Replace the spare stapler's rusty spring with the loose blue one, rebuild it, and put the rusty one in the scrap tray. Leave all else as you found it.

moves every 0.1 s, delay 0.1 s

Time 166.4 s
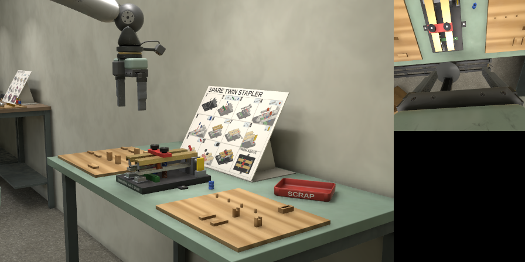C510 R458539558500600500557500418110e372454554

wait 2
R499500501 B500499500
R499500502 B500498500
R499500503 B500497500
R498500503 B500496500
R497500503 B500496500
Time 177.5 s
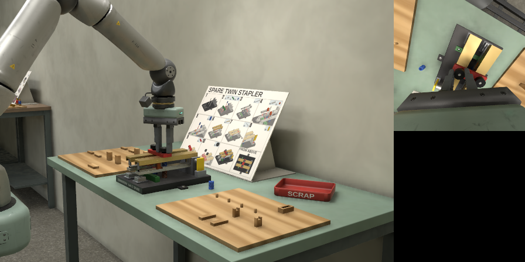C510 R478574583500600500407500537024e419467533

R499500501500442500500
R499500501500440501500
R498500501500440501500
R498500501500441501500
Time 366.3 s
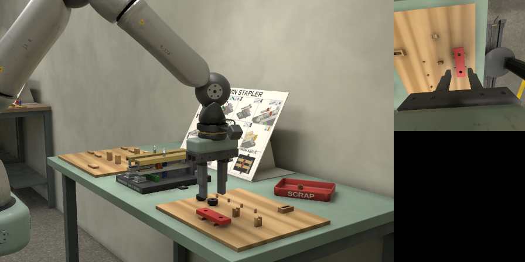C510 R511583498500600500418500443040e441469492

R500508499
R500503500
hold
hold
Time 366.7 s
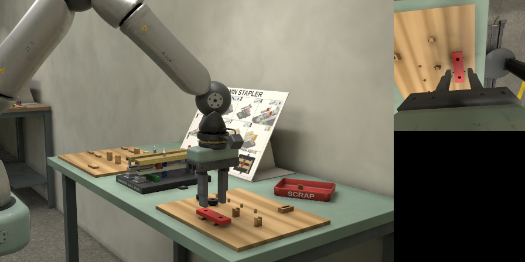C510 R511586497500600500418500443040e442469492

R500505500
R500510501
R500515501e507506497
R500517501
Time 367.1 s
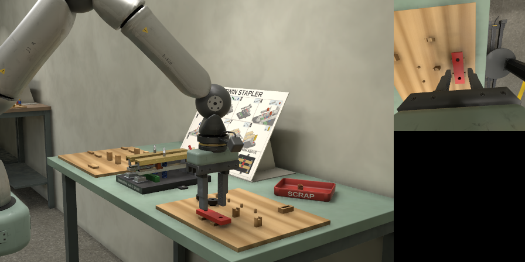C510 R511589497500600500418500443040e444471492

R501515501
R501511501
R500505500
hold
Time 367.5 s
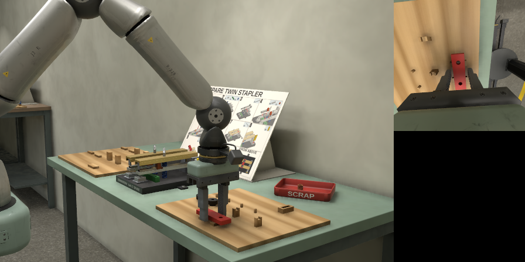C510 R511595498500600500418500443040e446473492

hold
R500500500500501500460
hold
hold
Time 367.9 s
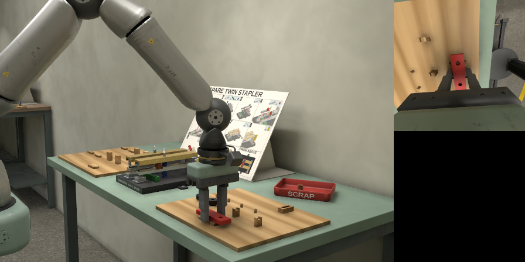C510 R511595498500600500417500443027e446473492

hold
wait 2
R500493500
R500486501
R498479506
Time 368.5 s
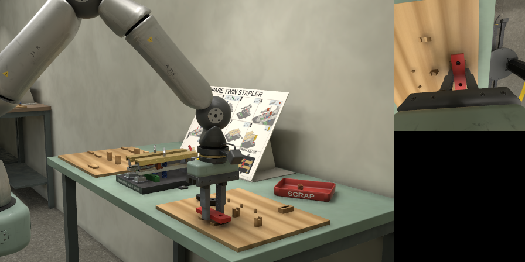C510 R511593498500600500417500443027e446473492

R495476513
R490478526
R485483538
R482487545
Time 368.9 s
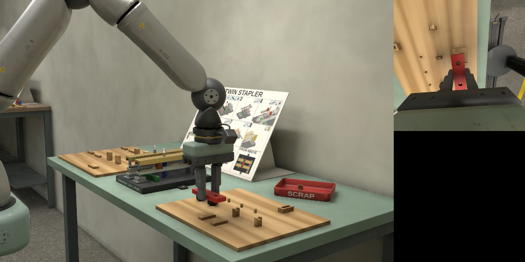C510 R507583509500600500418500443027e438467497

R480488547
R481488548
R481488548
R481489547
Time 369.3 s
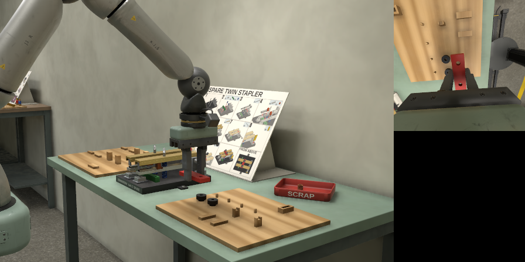C510 R500578527500600499417500443027e433464503

R481489547e489496512
R481488548
R481488548
R480488548
